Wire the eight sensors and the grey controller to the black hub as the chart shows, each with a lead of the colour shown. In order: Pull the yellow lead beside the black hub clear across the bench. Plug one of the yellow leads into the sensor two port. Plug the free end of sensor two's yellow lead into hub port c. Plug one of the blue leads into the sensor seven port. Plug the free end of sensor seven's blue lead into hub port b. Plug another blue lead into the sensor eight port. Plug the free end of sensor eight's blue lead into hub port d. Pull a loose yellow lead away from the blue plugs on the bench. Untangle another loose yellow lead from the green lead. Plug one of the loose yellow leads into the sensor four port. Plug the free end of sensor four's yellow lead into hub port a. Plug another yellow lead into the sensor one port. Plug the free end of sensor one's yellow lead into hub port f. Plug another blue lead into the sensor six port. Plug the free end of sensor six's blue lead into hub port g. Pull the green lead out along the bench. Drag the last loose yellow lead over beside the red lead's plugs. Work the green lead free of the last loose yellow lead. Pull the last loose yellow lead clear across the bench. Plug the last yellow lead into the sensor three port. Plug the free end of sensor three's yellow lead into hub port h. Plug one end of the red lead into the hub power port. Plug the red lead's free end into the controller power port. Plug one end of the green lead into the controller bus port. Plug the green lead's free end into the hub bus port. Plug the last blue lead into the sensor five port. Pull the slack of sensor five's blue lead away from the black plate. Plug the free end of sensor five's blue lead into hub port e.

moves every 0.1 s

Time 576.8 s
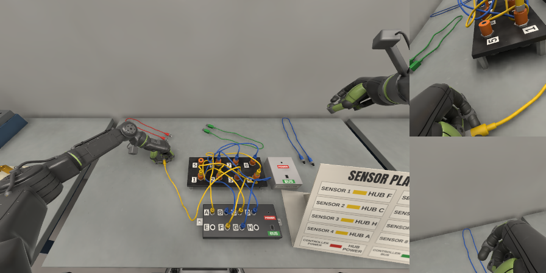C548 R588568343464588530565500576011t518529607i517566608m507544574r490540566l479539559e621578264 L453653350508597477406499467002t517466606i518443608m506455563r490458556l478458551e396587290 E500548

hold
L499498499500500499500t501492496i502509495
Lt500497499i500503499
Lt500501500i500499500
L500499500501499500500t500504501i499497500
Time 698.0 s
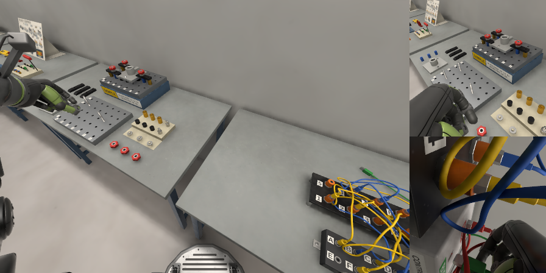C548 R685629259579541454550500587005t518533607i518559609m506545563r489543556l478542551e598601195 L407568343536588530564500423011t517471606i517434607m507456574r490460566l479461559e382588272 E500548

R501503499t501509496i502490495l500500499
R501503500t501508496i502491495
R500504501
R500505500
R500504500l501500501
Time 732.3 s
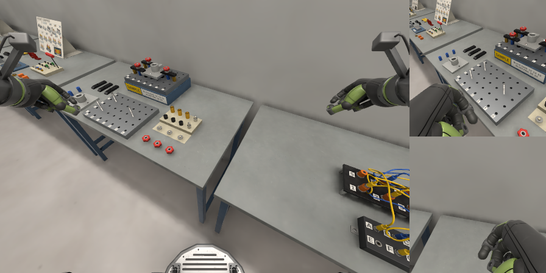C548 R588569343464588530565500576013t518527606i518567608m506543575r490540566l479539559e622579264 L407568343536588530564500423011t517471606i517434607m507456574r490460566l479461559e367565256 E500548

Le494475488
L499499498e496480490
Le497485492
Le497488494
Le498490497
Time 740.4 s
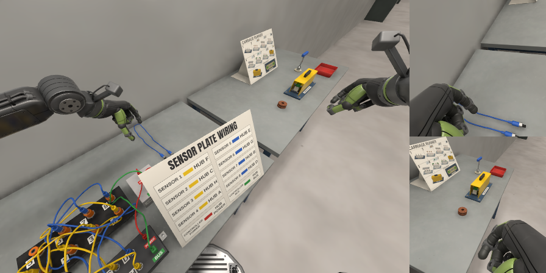C548 R588569343464588530565501576013t518527606i518567608m506543575r490540566l479539559e621579264 L439595348529595491498492400049t515497624i515410624m507456574r490460566l479461559e371547271 E500548

L501521502501517495500
L502523505501517495500
L502526509500518494500
L501528514500518494500e510511519
L501530518501518495500
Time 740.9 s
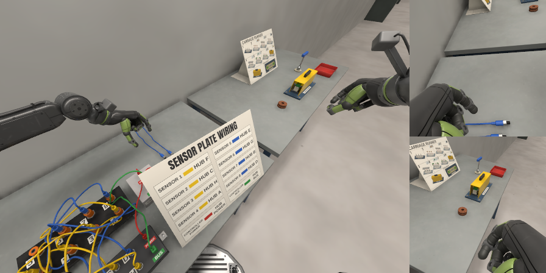C548 R588569343464588530565500576013t518527606i518567608m506543575r490540566l479539559e621579264 L440609352535592480464493407049t515497624i515410624m507456574r490460566l479461559e374553276 E500548

L502532520501518495500
L502534521501518495500
L502537521501517495500
L503543519501516496500
L504542512501512497500
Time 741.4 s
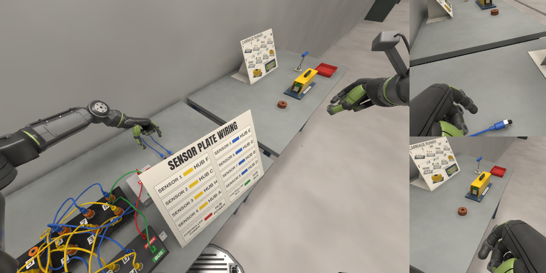C548 R588569343464588530565500576013t518527606i518567608m506543575r490540566l479539559e622579264 L442629363535589469436499423049t515497624i515410624m507456574r490460566l479461559e388569291 E500548

L504534503
L503522497501501500500
L501509497
hold
hold
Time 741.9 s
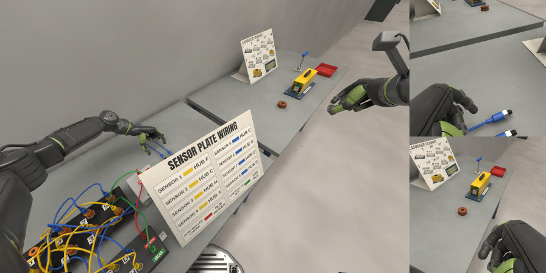C548 R588569343464588530565500576013t518527606i518567608m506543575r490540566l479539559e622579264 L443640364535588468432500427049t515497624i515410624m507456574r490460566l479461559e393576294 E500548

hold
hold
L503502487500499500500e491496494
L506506475500498500500
L506513471500497500500
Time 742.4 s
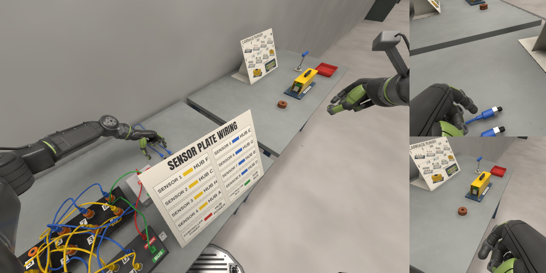C548 R588569343464588530565501576013t518527606i518567608m506543575r490540566l479539559e621579264 L445642358535588469434500425049t515497624i515410624m507456574r490460566l479461559e389574290 E500548

L506518473500497500500
L504516483
L503510495
L506504505
L509500511
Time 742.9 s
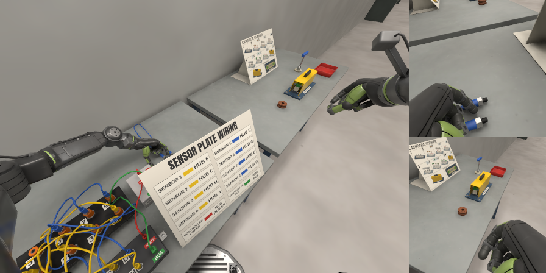C548 R588569343464588530565501576013t518527606i518567608m506543575r490540566l479539559e621579264 L448649354536588469435500424048t515497624i515410625m507456574r490460566l479461559e387577287 E500548

L511498513
L509497512
L499496509
L490496505
L490498501
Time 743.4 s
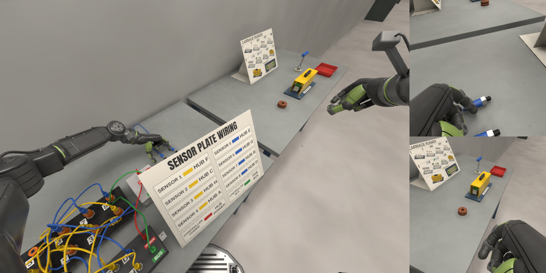C548 R588569343464588530565501576013t518527606i518567608m506543575r490540566l479539559e621579264 L448648359536588470435500424048t515497624i515410625m507456574r490460566l479461559e391578291 E500548

hold
L499499499
hold
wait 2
L499500499t501495496i500509490
Lt501489488i501512483
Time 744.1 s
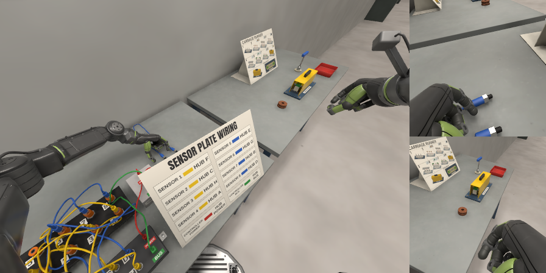C548 R588569343464588530565501576013t518527606i518567608m506543575r490540566l479539559e621579264 L448648359535588469435500424041t516493622i515417619m507456574r490460566l479461559e391578291 E500548

Lt500489483i501510485
Lt500491487i501509493
Lt501490493i501510498
Lt501490498i501505500
Lt500497499i500504500
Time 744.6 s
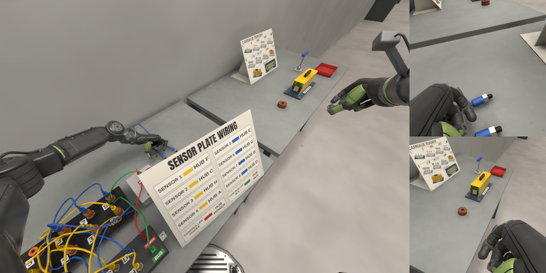C548 R588569343464588530565501576013t518527606i518567608m506543575r490540566l479539559e621579264 L448648359536588469435500424017t517476607i517431608m507456574r490460566l479461559e391578291 E500548

Li500502500
Lt500501500
Lt501497500i500501500
Lt501497500
L500500499t500497499i501504499
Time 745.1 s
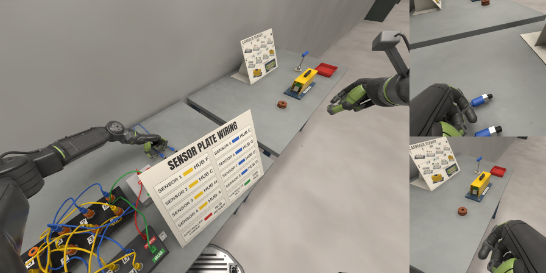C548 R588569343464588530565501576013t518527606i518567608m506543575r490540566l479539559e621579264 L448648359536588469435500424015t517474606i517433608m507456574r490460566l479461559e391578291 E500548

L500501498t500498500i500501500
L501501498t500497499i500503499
L501501498t500500501i499498500
L501502498i500498500
hold
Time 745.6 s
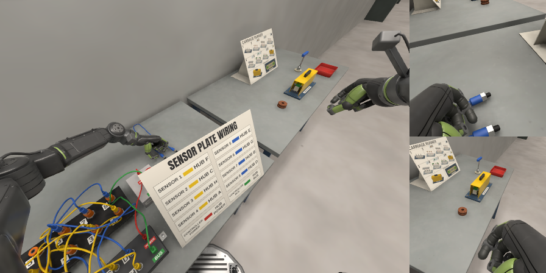C548 R588569343464588530565501576013t518527606i518567608m506543575r490540566l479539559e621579264 L448649359536588469435500424013t517473607i517433607m507456574r490460566l479461559e391579291 E500548

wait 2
L499500499
L499502499
L500504499
L500505500
L500505500
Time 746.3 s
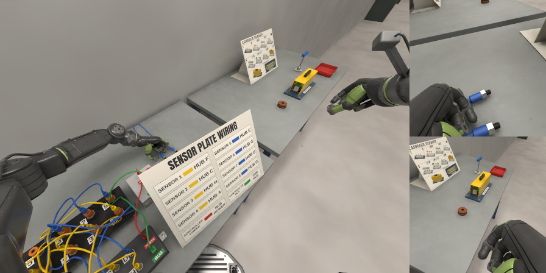C548 R588569343464588530565501576013t518527606i518567608m506543575r490540566l479539559e621579264 L448651359536588469435500424013t517473607i517433607m507456574r490460566l479461559e392580291 E500548

L500504499
L500504499
L499504499e503501503
L499504499e503501503
L500499499e501501500
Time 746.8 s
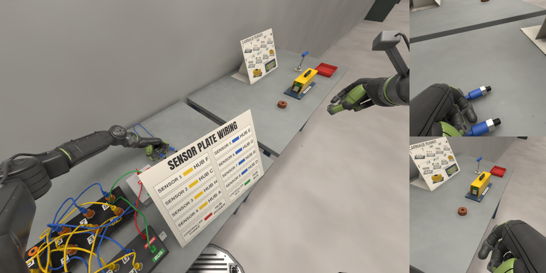C548 R588568343464588530565500576013t518527606i518567608m506543575r490540566l479539559e621579264 L448654359536588469435500424013t518473606i518433607m507456574r490460566l479461559e394581291 E500548

Lt499500500
hold
hold
Lm499500501
hold
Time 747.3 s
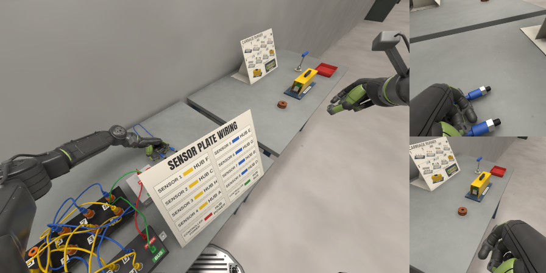C548 R588569343464588530565501576013t518527606i518567608m506543575r490540566l479539559e621579264 L448654359535588469435500424013t517473606i518433607m506456574r490460566l479461559e393581291 E500548

Lt500495500i500504501
hold
Li500505500
Li500505500
Lt500499500i500505500
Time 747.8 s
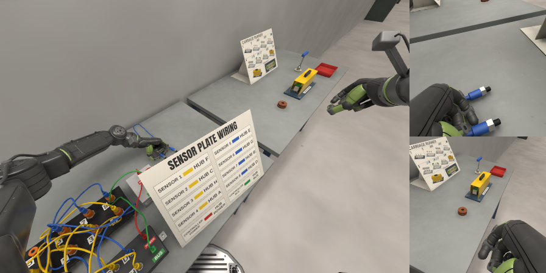C548 R588569343464588530565501576013t518527606i518567608m506543575r490540566l479539559e621579264 L448653359536588470435500424006t517468606i518437608m506457574r490460566l479461559e393581291 E500548

Lt500498500i501505500
Lt500497500i501506500
Lt500498500i500501500
Lt500500498i500502498m501500499
Lt501497498i501504497m501500497r500500498l500500498
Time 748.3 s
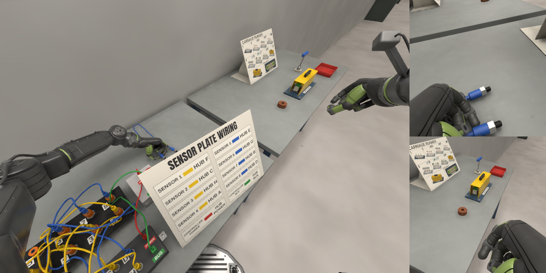C548 R588569343464588530565501576013t518527606i518567608m506543575r490540566l479539559e621579264 L448653359536588470435500424003t517467607i518441608m506457574r490460566l479461559e393581291 E500548

L499500499t501495497i501506496r500500497
Lt501497499i501503499m500500497r500500497l501500497
L500499499t500499500i500501500m500500497r500500497
Lm500500497r500500497l500500498
Lm500500497l500499498
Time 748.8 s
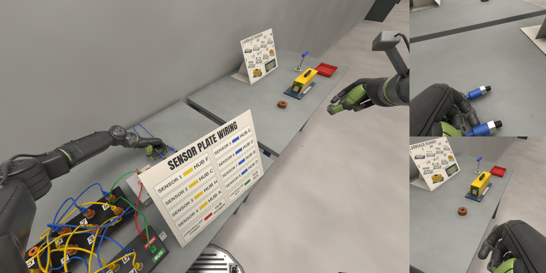C548 R588569343464588530565501576013t518527606i518567608m506543575r490540566l479539559e621579264 L448654359536588470435500424002t518467606i519442608m507457569r490460561l479461556e393581291 E500548

Lt500499499i500502499r500499498
L500500499
L500498499i500503499
L497487500t501496498i501505498m500499499r500499499l500499499
L494472502t500495497i501506497m500499498r500499498l500499498
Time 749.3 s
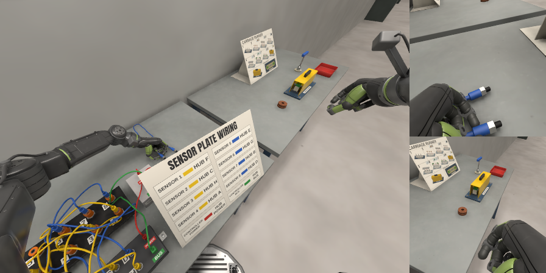C548 R588569343464588530565501576013t518527606i518567608m506543575r490540566l479539559e621579264 L448652359535588469435500424002t518466606i518442608m507456567r490459560l479460554e393580291 E500548

L489459504501501500500m500500497
L484454505502502501500t500494498i501507497m500500497r499499498l500499498
L481457505507503503500t501493497i502508496m500499498r499499498e485476494
L480465504512505506500
L480475504514506507500t501494498i501507497
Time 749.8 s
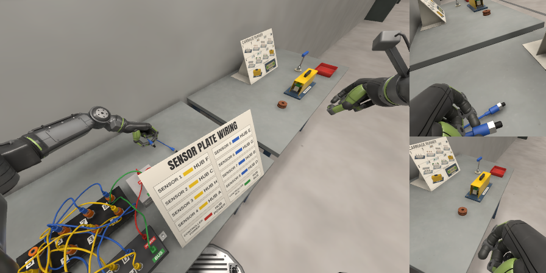C548 R588569343464588530565501576013t518527606i518567608m506543575r490540566l479539559e621579264 L439631362529593478431504427002t518466606i519442608m507455563r490457557l478458551e384569287 E500548

L482483503515506507500m500500499
L484488502516506508500
L484488502516506508500
L484488502515506508500
L484489502515506508500
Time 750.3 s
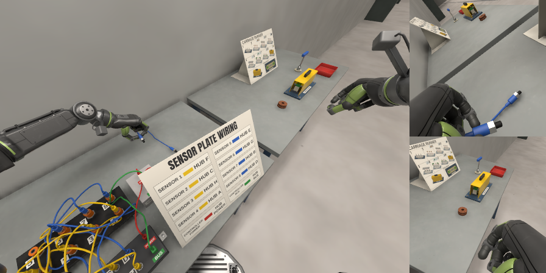C548 R588569343464588530565501576013t518527606i518567608m506543575r490540566l479539559e622579264 L429624365514599504422513438002t518466606i518442608m507455562r490457556l478458551e378565281 E500548

L485489502515506507500
L484490501515506507500
L484490501515506508500
L484490502516506508500
L484490502516506508500
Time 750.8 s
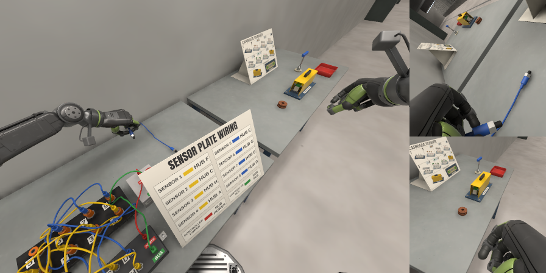C548 R588569343464588530565501576013t518527606i518567608m506543575r490540566l479539559e622579264 L420618368502595532414517452002t518466606i518442608m507455562r490457556l478458551e373564273 E500548

L484490502515506508500e493495487
L484490501515507508500
L484490502515507508500
L483490502515506508500
L484491502516506507500
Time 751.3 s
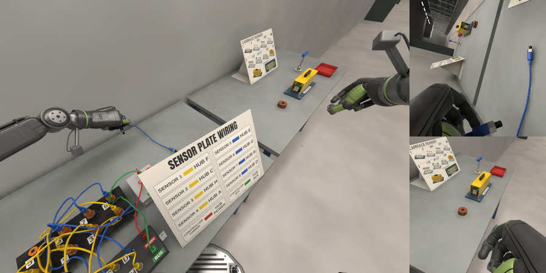C548 R588568343464588530565501576013t518527606i518567608m506543575r490540566l479539559e622579264 L411612370493581558406515468002t518466606i518442608m507455562r490457556l478458551e370562266 E500548

L484491502516506507500
L483491502515506508500
L483491503515506509500
L483491503516506508500
L483491502516506508500
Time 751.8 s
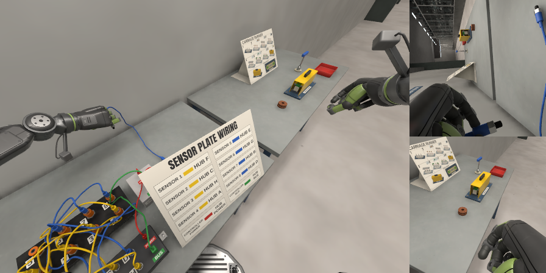C548 R588568343464588530565501576013t518527606i518567608m506543575r490540566l479539559e622579265 L401607373491559580402509483002t518466606i518443608m507455562r490457556l478458551e368565260 E500548

L484491502515506508500
L487492503513506507500
L490494502510504505500
L495497501505502503500
hold
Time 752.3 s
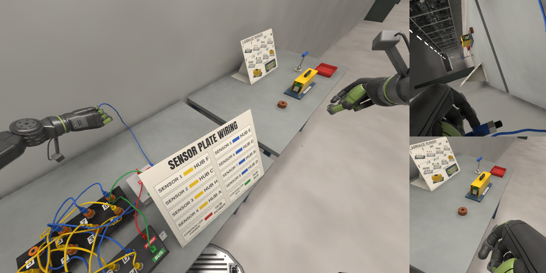C548 R588568343464588530565501576013t518527606i518567608m506543575r490540566l479539559e622579265 L395604375493541591400501492002t518466606i518443608m507455562r490457556l478458551e368568257 E500548

L501498499501500500500
hold
hold
hold
L500499499
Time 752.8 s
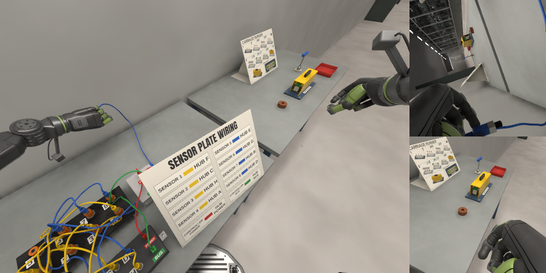C548 R588568343464588530565500576013t518527606i518567608m506543575r490540566l479539559e622579265 L395603375493540591400501492002t518466606i518443608m507455562r490457556l478458551e368568257 E500548

B497504503
B491512509
B483521516
B475530522
B469538527
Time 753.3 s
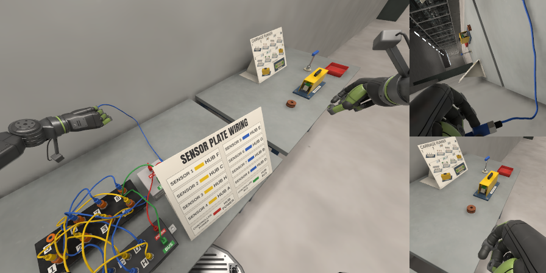C548 R587569342464588530565501576013t518527606i518567608m506543575r490540566l479539559e620579263 L394603374492541591400500491002t518466606i518443608m507455562r490457556l478458551e366568255 E500548

B465544532
B462548535
B460549536
B460548536
B462546534
